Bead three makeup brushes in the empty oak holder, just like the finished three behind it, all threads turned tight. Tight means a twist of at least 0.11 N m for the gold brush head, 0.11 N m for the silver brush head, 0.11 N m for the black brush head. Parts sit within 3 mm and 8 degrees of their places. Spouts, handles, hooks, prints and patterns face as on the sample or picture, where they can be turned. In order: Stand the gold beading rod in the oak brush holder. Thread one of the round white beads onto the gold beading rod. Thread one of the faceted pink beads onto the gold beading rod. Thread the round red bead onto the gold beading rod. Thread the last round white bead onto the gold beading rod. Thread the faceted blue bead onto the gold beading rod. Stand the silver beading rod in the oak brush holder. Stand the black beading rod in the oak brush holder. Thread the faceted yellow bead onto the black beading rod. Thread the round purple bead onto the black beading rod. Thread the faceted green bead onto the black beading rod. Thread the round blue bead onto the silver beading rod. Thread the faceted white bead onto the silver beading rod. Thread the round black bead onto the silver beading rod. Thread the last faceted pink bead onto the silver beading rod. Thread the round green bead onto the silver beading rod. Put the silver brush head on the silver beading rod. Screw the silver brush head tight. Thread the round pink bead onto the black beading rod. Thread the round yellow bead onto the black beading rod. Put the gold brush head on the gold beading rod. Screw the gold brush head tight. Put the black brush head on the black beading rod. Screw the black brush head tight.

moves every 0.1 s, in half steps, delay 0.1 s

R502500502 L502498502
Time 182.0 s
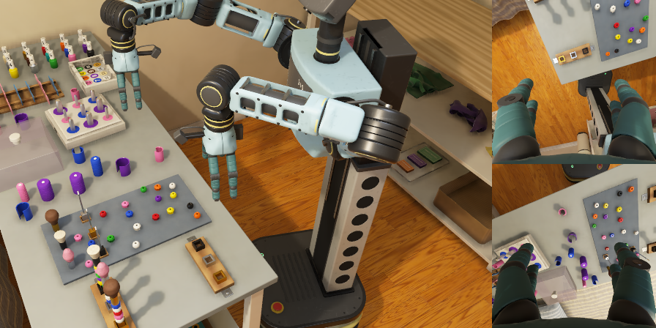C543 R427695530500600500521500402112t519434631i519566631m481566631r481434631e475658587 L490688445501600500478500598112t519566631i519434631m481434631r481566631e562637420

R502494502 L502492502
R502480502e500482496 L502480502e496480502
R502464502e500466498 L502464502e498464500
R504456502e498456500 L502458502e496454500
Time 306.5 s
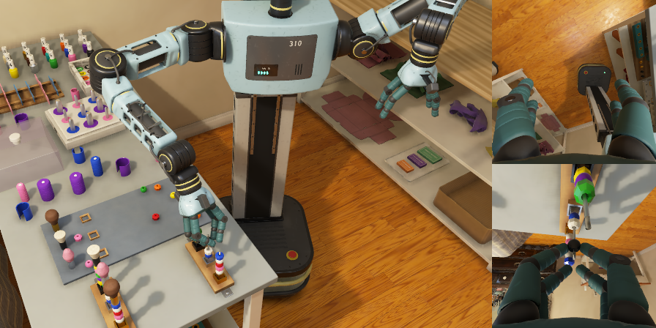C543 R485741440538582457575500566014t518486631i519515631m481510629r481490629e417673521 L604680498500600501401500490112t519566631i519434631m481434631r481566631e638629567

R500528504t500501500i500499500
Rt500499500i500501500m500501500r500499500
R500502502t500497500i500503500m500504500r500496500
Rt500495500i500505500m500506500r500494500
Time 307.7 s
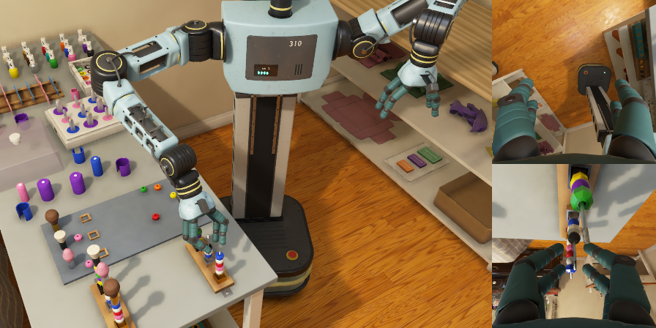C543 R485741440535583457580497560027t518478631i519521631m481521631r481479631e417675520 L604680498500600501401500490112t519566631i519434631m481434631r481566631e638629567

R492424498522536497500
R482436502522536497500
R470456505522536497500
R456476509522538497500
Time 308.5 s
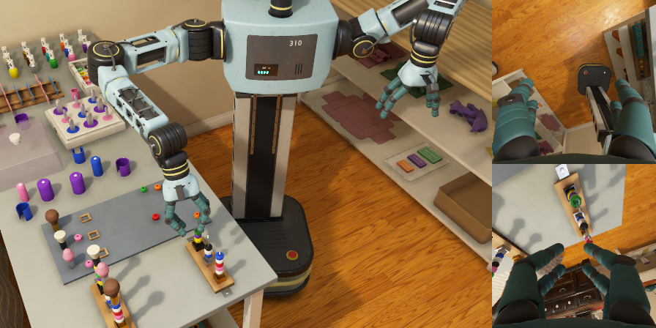C543 R471729442522592468597482515027t518478631i519521631m481521631r481479631e416668522 L604680498500600501401500490112t519566631i519434631m481434631r481566631e638629567

R417532522522538497500e483506522
R417532522522538497500e485502522
R417532522522538497500
R417532522522536497500
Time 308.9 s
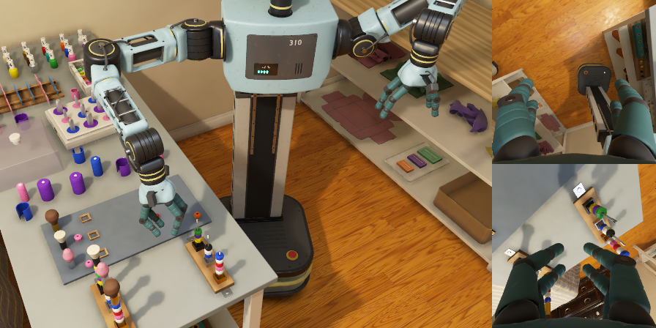C543 R456735446518595476597479489027t518478631i519521631m481521631r481479631e413670526 L604680498500600501401500490112t519566631i519434631m481434631r481566631e638629567

R415532522522538497500
R415532522522538497500
R415532522522538499500
R417532524522536499500
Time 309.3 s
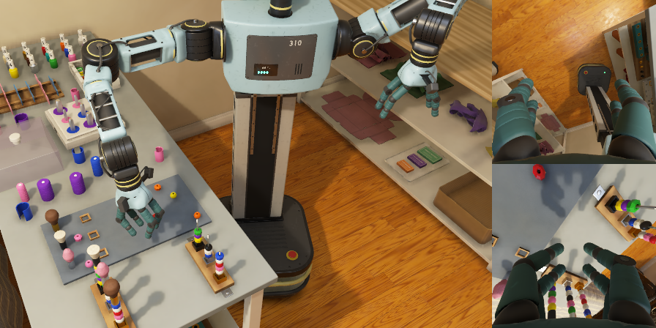C543 R441741450517598486591479464027t518478631i519521631m481521631r481479631e411671530 L604680498500600501401500490112t519566631i519434631m481434631r481566631e638629567

R419532526522536497500
R419530526520536497500
R417532526520538497500
R417532524522538499500
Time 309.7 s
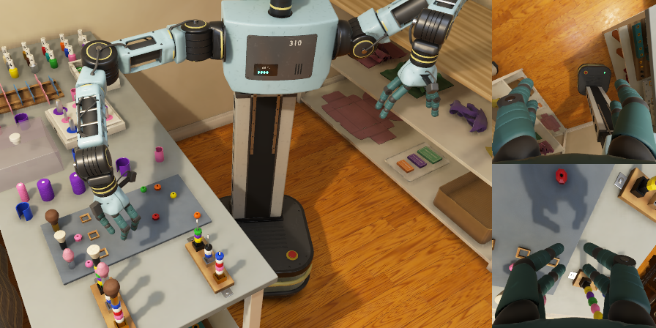C543 R426747454517598495580484442027t518478631i519521631m481521631r481479631e410674531 L604680498500600501401500490112t519566631i519434631m481434631r481566631e638629567

R417532526522538499500
R419530526522536497500e513508478
R419530526522536497500
R421528526520536497500
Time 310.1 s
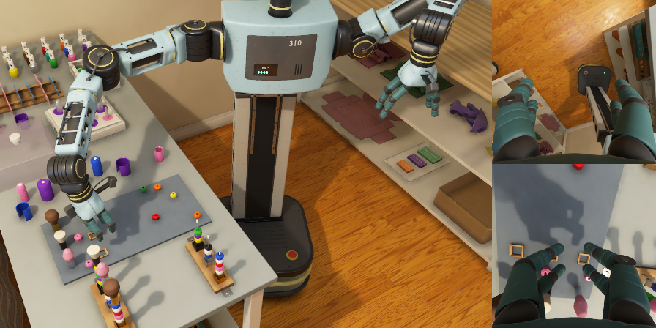C543 R411753459519598505563491423027t518478631i519521631m481521631r481479631e411676529 L604680498500600501401500490112t519566631i519434631m481434631r481566631e638629567

R433526522518532498500
R449520519514524500500
R470510511508514500500
R486504508
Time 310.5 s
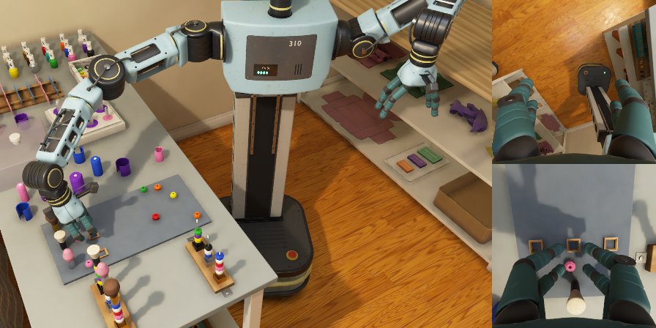C543 R399758462523597512548499412027t518478631i519521631m481521631r481479631e415680524 L604680498500600501401500490112t519566631i519434631m481434631r481566631e638629567

hold
R500498504500500502500
hold
hold
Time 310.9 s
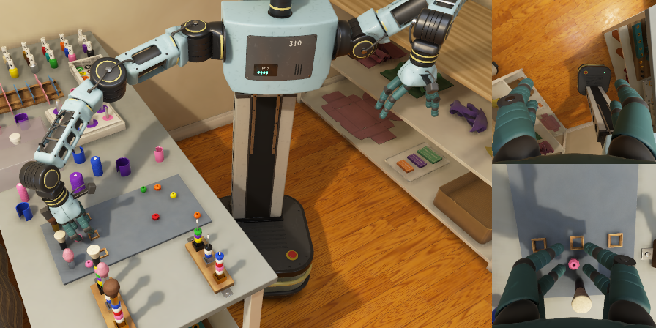C543 R398758463523597512547500412027t518478631i519521631m481521631r481479631e416681523 L604680498500600501401500490112t519566631i519434631m481434631r481566631e638629567

hold
hold
hold
R504498502
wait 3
R502510502
R502520502
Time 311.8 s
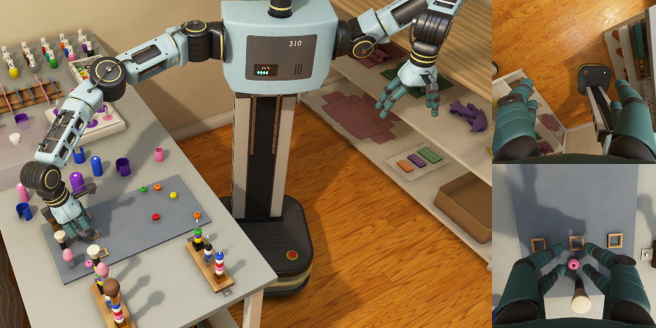C543 R398758463522597512547500412027t518478631i519521631m481521631r481479631e415680523 L604680498500600501401500490112t519566631i519434631m481434631r481566631e638629567

R502526504
R502524502t500505500i500495500m500495500r500505500
R502516502
R502508502t500505500i500494500m500495500r500505500
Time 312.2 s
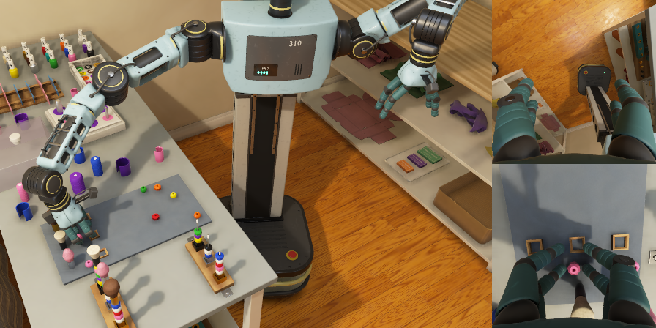C543 R398763463523597512547500412022t518481631i519519631m481519631r481481631e417683522 L604680498500600501401500490112t519566631i519434631m481434631r481566631e638629567

Rt500501500i500498500m500498500r500502500
Rt500503499i500494498m500493498r500507498
Rt500505498i500491496m500489496r500510496
hold
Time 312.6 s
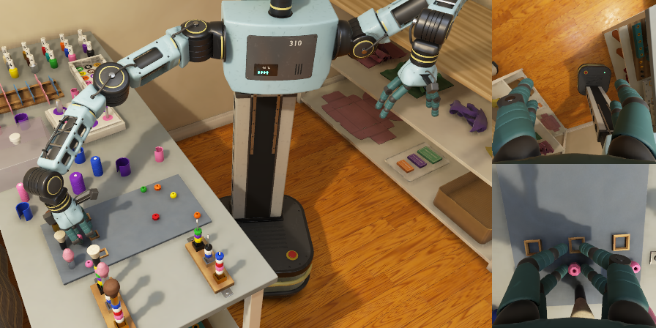C543 R399763463522597512547500412013t518485630i519514630m481517631r481484631e417683521 L604680498500600501401500490112t519566631i519434631m481434631r481566631e638629567

Rt500504499i500494498m500489497r500510497
R502496502500498500500t500501500i500499500m500492498r500507498
R508480500500488500500t500501500i500499500m500490497r500509497
R520462497500476500500i500499500
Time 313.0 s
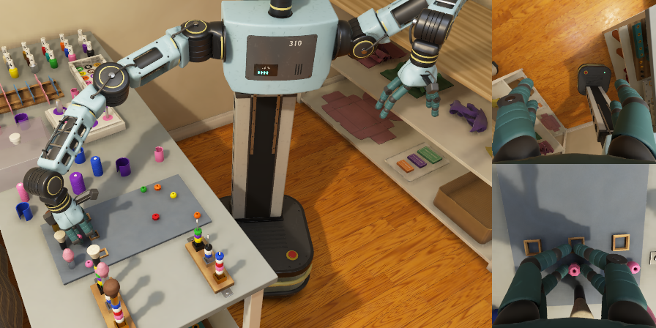C543 R399763463522597512547500412002t518489629i519507628m481516631r481484631e417683521 L604680498500600501401500490112t519566631i519434631m481434631r481566631e638629567

R546454491500466500500
R572456484500458500500
R589460482500454500500e506472484
R595462481500454500500
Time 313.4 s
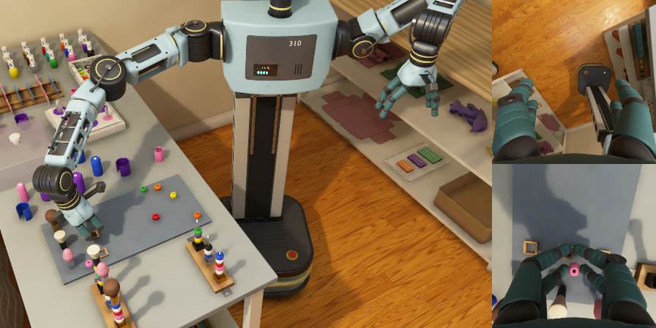C543 R405757461520597516563500422001t518489629i519506628m481516631r481484631e416679522 L604680498500600501401500490112t519566631i519434631m481434631r481566631e638629567

R595464481502454500500
R595464483502454500500
R595464483500454498500
R596464485500454498500
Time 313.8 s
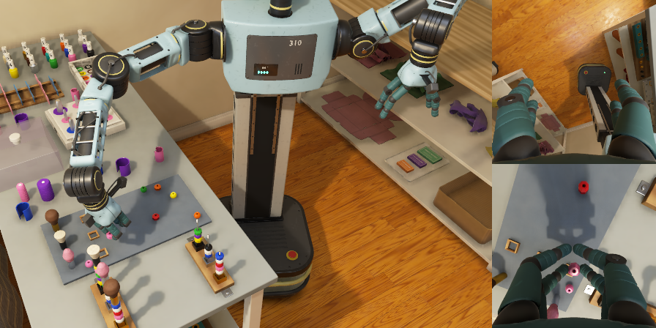C543 R424750457513597522584501447001t518489629i519506628m481516631r481484631e418675519 L604680498500600501401500490112t519566631i519434631m481434631r481566631e638629567

R596464485500454498500e535480467
R596464485500454500500
R596464485500454500500
R596464485500454500500
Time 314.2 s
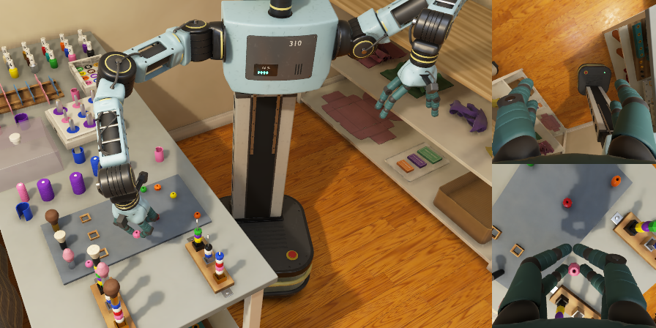C543 R441743453506597524596501473001t518489629i519506628m481516631r481484631e423672514 L604680498500600501401500490112t519566631i519434631m481434631r481566631e638629567

R596464487500454498500
R594464487500454498500
R594464487500454500500
R594464489500454500500e563484464
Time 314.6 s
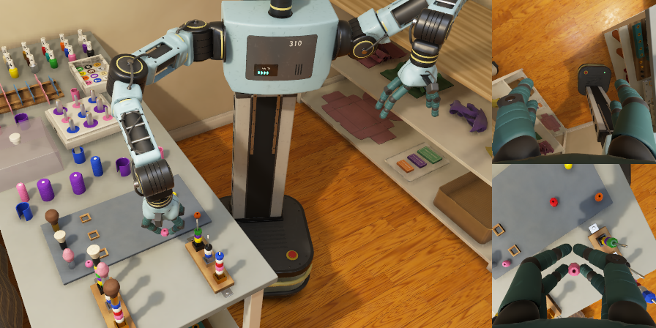C543 R458737450499597525600500502001t518489629i519506628m481516631r481484631e431669508 L604680498500600501401500490112t519566631i519434631m481434631r481566631e638629567

R596464489500454500500e567482468
R592466490500456498500e567486470
R578472492500462498500e561490476
R560478494500472498500
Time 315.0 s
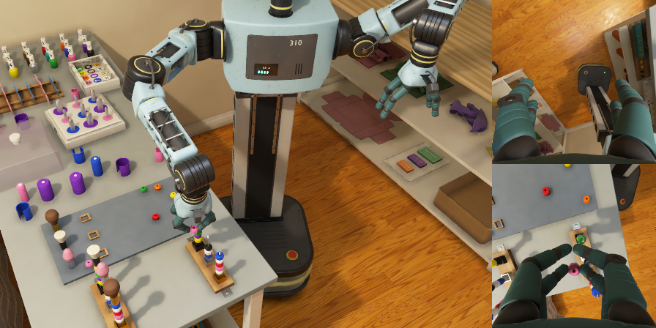C543 R475731448492597524595500530001t518489629i519506628m481516631r481484631e443666502 L605680498500600501401500490112t519566631i519434631m481434631r481566631e638629567

R536486499500482500500
R516492500
hold
hold
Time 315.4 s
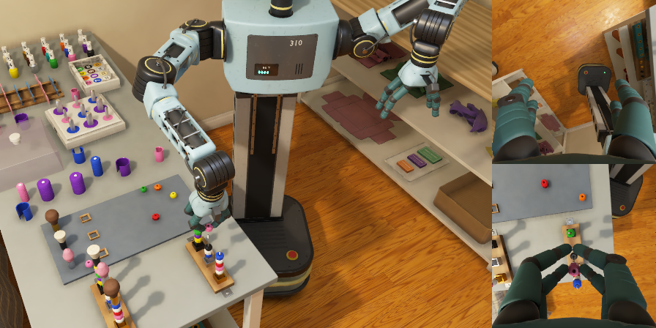C543 R481729447489597524592500540001t518489629i519506628m481516631r481484631e449665500 L605680498500600501401500490112t519566631i519434631m481434631r481566631e638629567

hold
hold
hold
R496500502
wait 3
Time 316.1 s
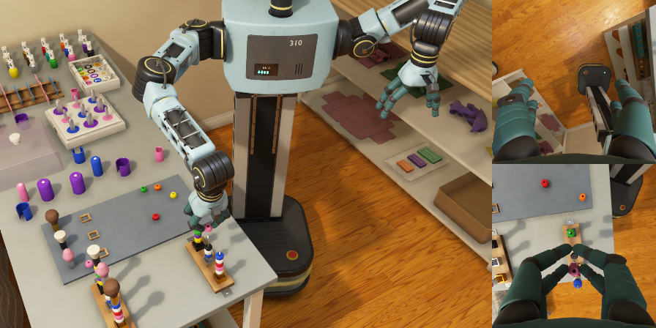C543 R481729447490597524592500540001t518489629i519506628m481516631r481484631e449665500 L605680498500600501401500490112t519566631i519434631m481434631r481566631e638629567

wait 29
R500512504
R500524506
R500532506
R498532504
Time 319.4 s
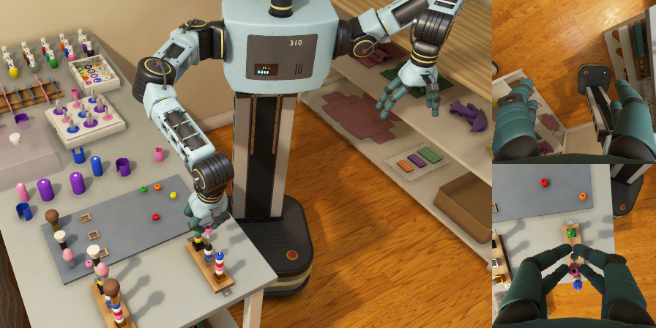C543 R481731447490597524592500540001t518489629i519506628m481516631r481484631e449666500 L605680498500600501401500490112t519566631i519434631m481434631r481566631e638629567

R498538502
R498544502
R500546504
R500540502
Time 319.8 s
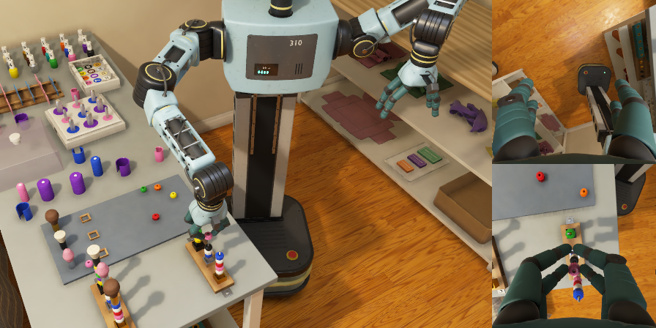C543 R481738447490597524592500540001t518489629i519506628m481516631r481484631e449670499 L604680498500600501401500490112t519566631i519434631m481434631r481566631e638629567

R498528502t500498501i500504501m500494498r500506498
R498514502t500493501i500510502m500501499r500499499
Rt500490502i500514503m500505500r500495500
Rt500492501i500512502m500506500r500494500
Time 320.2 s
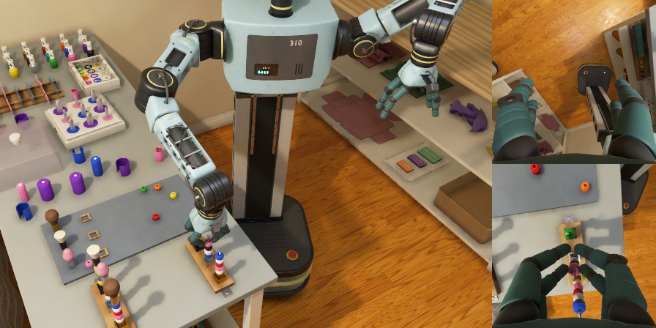C543 R481743447490597524592500540007t518487630i519510629m481516631r481484631e450672499 L604680498500600501401500490112t519566631i519434631m481434631r481566631e638629567

hold
Rm500502500
Rr500499500
R498494504
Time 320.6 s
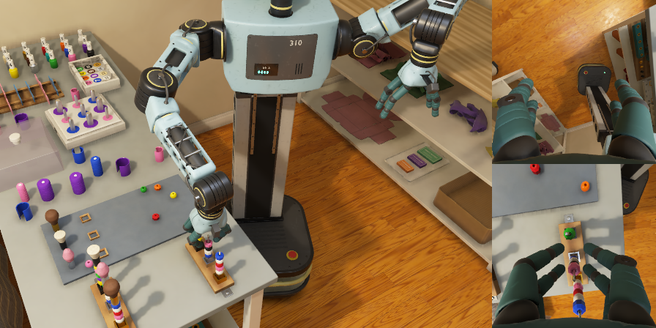C543 R481744447490597524592500540026t518479631i519521631m481522631r481478631e450673499 L604680498500600501401500490112t519566631i519434631m481434631r481566631e638629567

R498470506
R494442508e490466506
R486426518
R479426525500502500500
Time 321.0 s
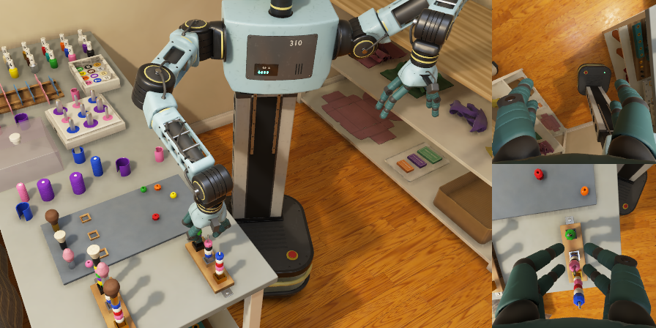C543 R480737448490597523592500540026t518479631i519522631m481522631r481478631e448670500 L604680498500600501401500490112t519566631i519434631m481434631r481566631e638629567

R475446529496512504500
R473468525492526508500
R471486523490536510500
R471492523490542510500
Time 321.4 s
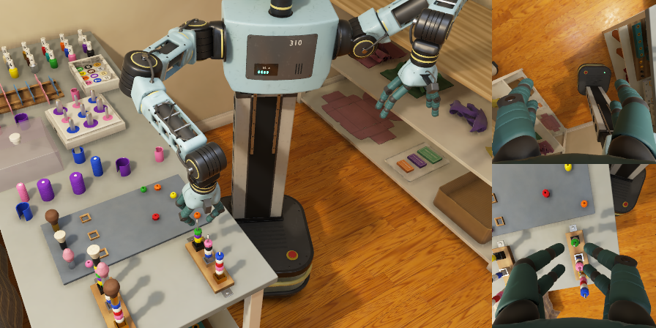C543 R476729452489597521595504531027t518479631i519522631m481522631r481478631e441664503 L604680498500600501401500490112t519566631i519434631m481434631r481566631e638629567

R471498527490542510500
R469502529490542512500
R467508533488542512500
R465512535488542512500e463492527
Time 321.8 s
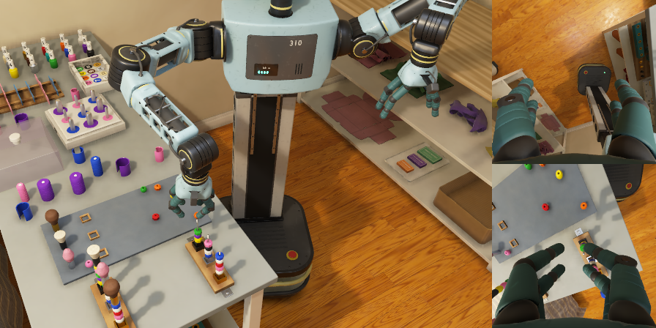C543 R471728457487598517599512504027t518479631i519522631m481522631r481478631e433662508 L604680498500600501401500490112t519566631i519434631m481434631r481566631e638629567

R463516537488542512500
R463518539490542510500
R463520541490542510500
R463522541490542510500
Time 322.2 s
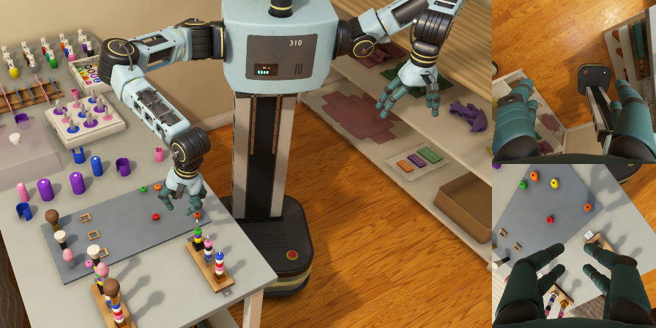C543 R464732463485598513596518477027t518479631i519522631m481522631r481478631e426662513 L604680498500600501401500490112t519566631i519434631m481434631r481566631e638629567

R463522541488542512500
R463522541488542512500
R463522541488542512500
R463522543490542512500
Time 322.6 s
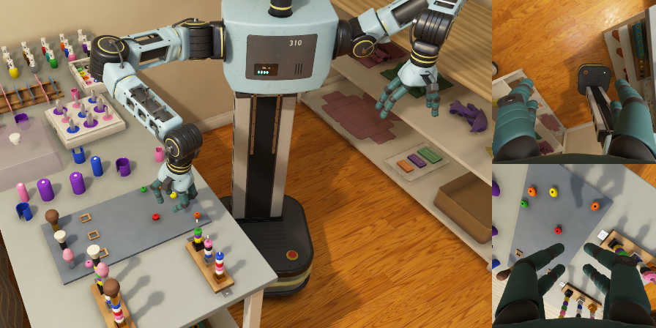C543 R458736470481598510585521451027t518479631i519522631m481522631r481478631e419663519 L604680498500600501401500490112t519566631i519434631m481434631r481566631e638629567

R463522543490540512500
R465522543490540512500e475506531
R465522545488542512500e475510533
R467522545488542512500e477522531
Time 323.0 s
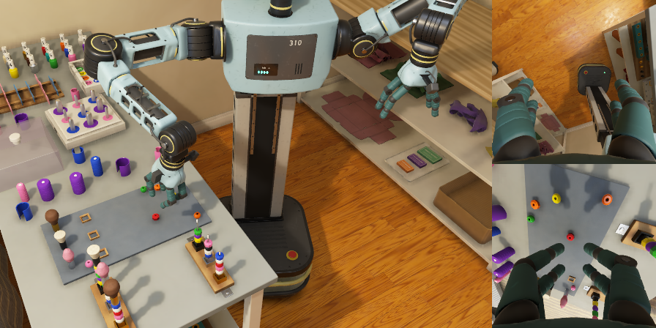C543 R451740477476597508568523430027t518479631i519522631m481522631r481478631e414665525 L604680498500600501401500490112t519566631i519434631m481434631r481566631e638629567

R467522545488542512500
R465524543490542512500
R465524543488542512500
R467522545488542512500
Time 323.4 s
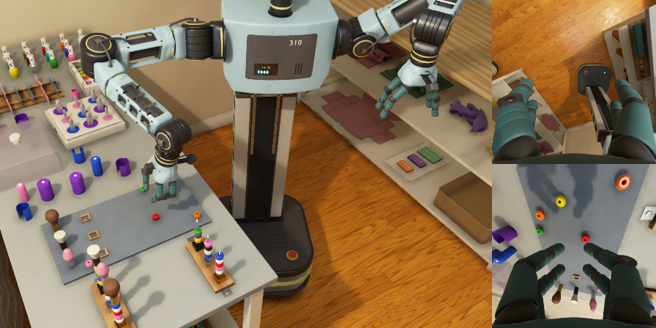C543 R445744485471596508545521413027t518479631i519522631m481522631r481478631e409669532 L604680498500600501401500490112t519566631i519434631m481434631r481566631e638629567

R469522545488542512500
R469522545490542510500
R469524545490540510500
R469524545488540512500
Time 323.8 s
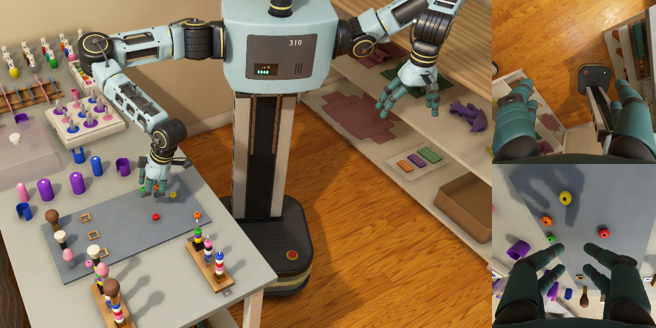C543 R439749493467594509520516403027t518479631i519522631m481522631r481478631e406672539 L604680498500600501401500490112t519566631i519434631m481434631r481566631e638629567

R469524545488542512500
R469522545488542512500
R471522545488542512500
R473524545488540512500
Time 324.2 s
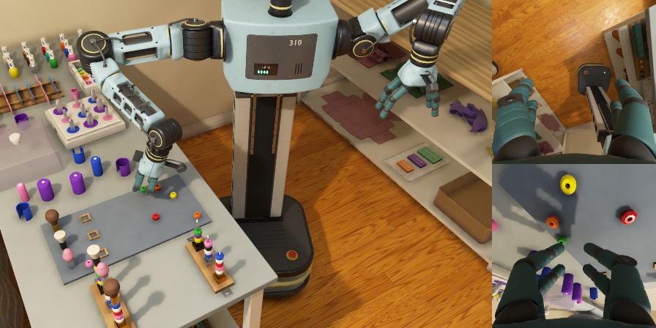C543 R433753501463592511493509401027t518479631i519522631m481522631r481478631e404675546 L604680498500600501401500490112t519566631i519434631m481434631r481566631e638629567

R475522541490538510500
R477518535492532510500
R485512524494522506500
R494506514496512504500
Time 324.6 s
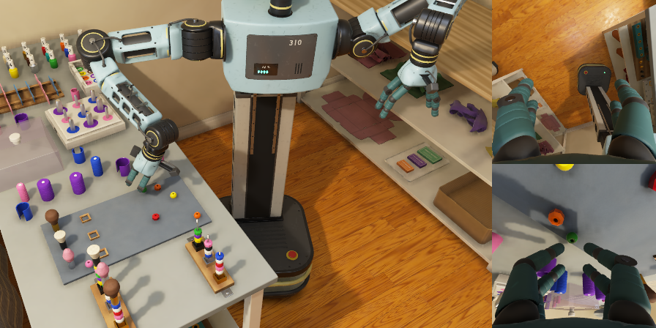C543 R428757508460591514471502404027t518479631i519522631m481522631r481478631e402677551 L604680498500600501401500490112t519566631i519434631m481434631r481566631e638629567

hold
hold
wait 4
R502498500
hold
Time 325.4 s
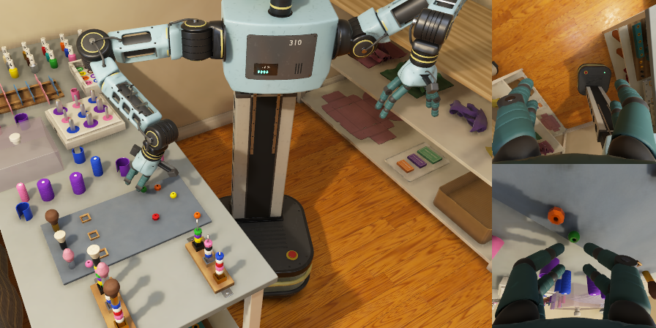C543 R428757509460590514467500405027t518479631i519522631m481522631r481478631e402677552 L604680498500600501401500490112t519566631i519434631m481434631r481566631e638629567

hold
hold
R500510502
R500520502
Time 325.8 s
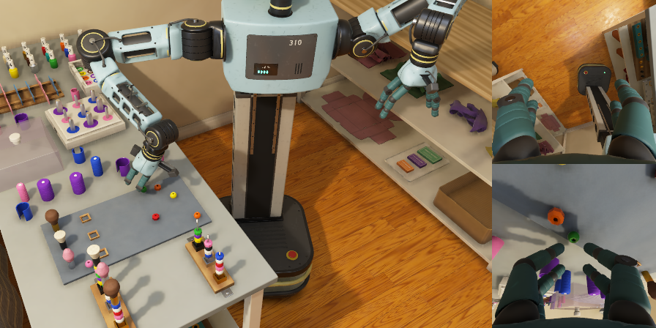C543 R428757508460590514468500405027t518479631i519522631m481522631r481478631e402677552 L604680498500600501401500490112t519566631i519434631m481434631r481566631e638629567

R500526502
R500524502t500505500i500496500m500495500r500504500
R500518502
Rt500505500r500504500
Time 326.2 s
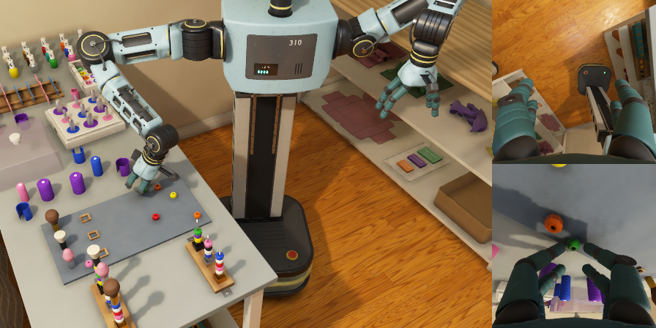C543 R428762508460590514468500405022t518481631i519520631m481519631r481480631e403677550 L604680498500600501401500490112t519566631i519434631m481434631r481566631e638629567

R500504502t500503500i500496500m500496500r500504500
Rr500504500
Rt500501500i500500501m500499500r500501500
Rt501504499i500495499m500495499r500505499
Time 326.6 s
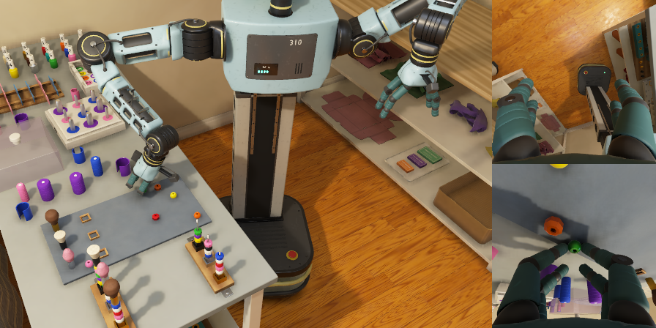C543 R428762508460590514468500405017t518484631i519517631m481515631r481484631e403677549 L604680499500600501401500490112t519566631i519434631m481434631r481566631e638629567

Rt501507498i500490497m500491497r500509497
R500498502
R504482502t500506498i500490497m500493498
R512460498500498500500t500507498r500503499
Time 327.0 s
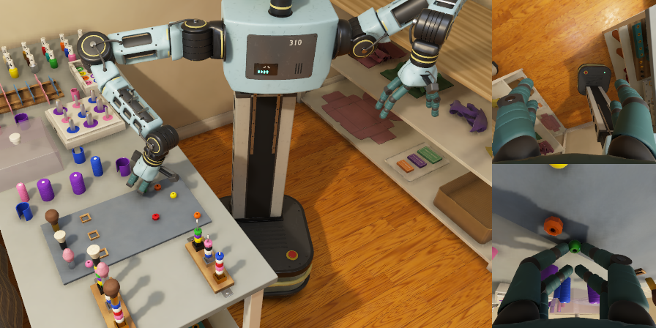C543 R428762508460591514468500405013t519486631i519516631m481508629r481492628e403677549 L604680498500600501401500490112t519566631i519434631m481434631r481566631e638629567

R538444487500496500500t500505499i500493498m500501501r500499501
R567436478500494500500t500504499i500494498m500502501r500498501
R587434466i500493497m500501500r500499500
R593434456502494500500t500505498i500492497m500499499r500501499
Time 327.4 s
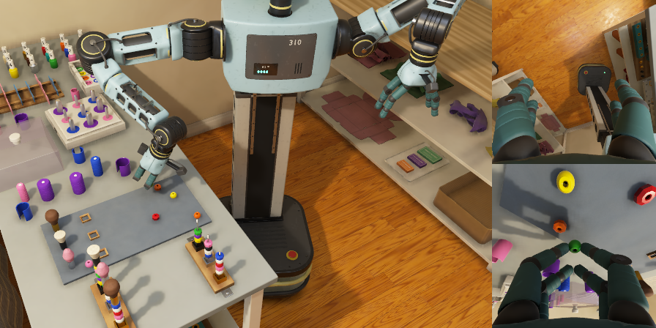C543 R436753506460591513470500405014t519486631i519516631m481508629r481491629e403676547 L604680499500600501401500490112t519566631i519434631m481434631r481566631e638629567

R590440442502494500500t500506498i500491497m500498499r500502499
R582446430500494500500i500490497m500498499r500503499
R572454418500494500500m500498499
R567460408500494500500
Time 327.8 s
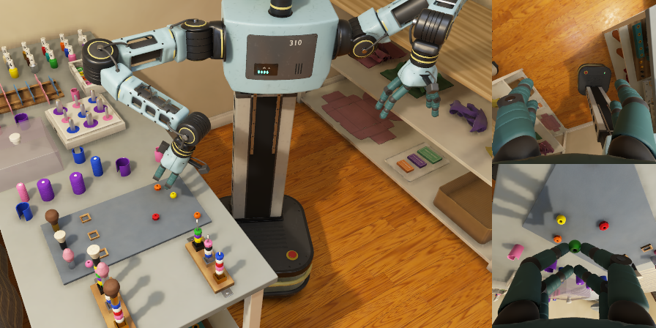C543 R451742494459590512473500404013t519487631i519516631m481507628r481492628e411672529 L604680498500600501401500490112t519566631i519434631m481434631r481566631e638629567

R561464402500494500500i501490496
R559466398498494498500
R557468397498494498500
R557468397498492498500
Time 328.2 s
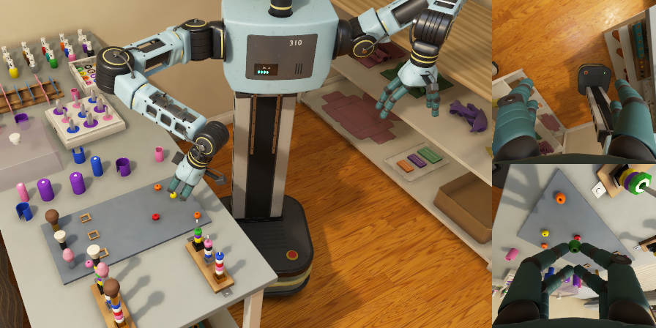C543 R462736476458590511477501403013t519487631i519516631m481506628r481492628e423668515 L604680498500600501401500490112t519566631i519434631m481434631r481566631e638629567

R555468395498492500500
R555468397498492500500
R555468397
R551474403496494500500
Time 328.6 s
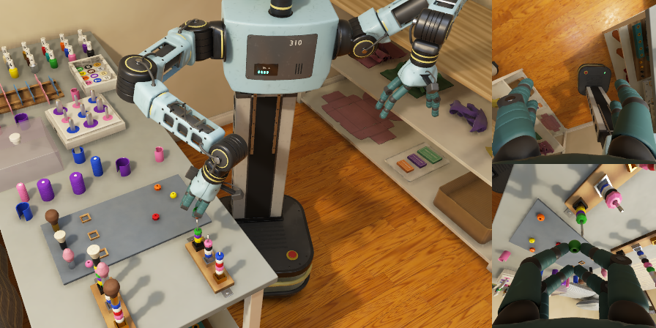C543 R473730457458590510481502402013t519487631i519516631m481506628r481492628e438667504 L604680498500600501401500490112t519566631i519434631m481434631r481566631e638629567

R538494427496494500500i501491497
R523514453i501491497
R509520476498496500500i501491497
Ri501490496
